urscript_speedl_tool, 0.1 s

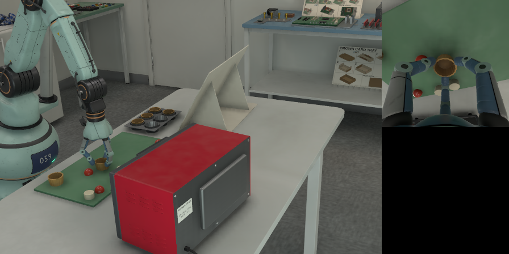R -333 731 1449, 0 100 0, 97 0 23, 42, tips 0 -30 146, 25 14 147, -25 14 146. Base. Camera 1520, -2 40 92, 100 5 0

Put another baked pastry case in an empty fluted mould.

speedl(in_tool([0.000, 0.000, 0.000, 0.00, 0.00, 0.00]), a=5)
rq_move(205)
set_thumb([0.000, 0.000, 0.000])
set_index([0.000, 0.000, 0.000])
set_middle([0.000, 0.000, 0.000])
set_base([0.000, 0.000, 0.00])
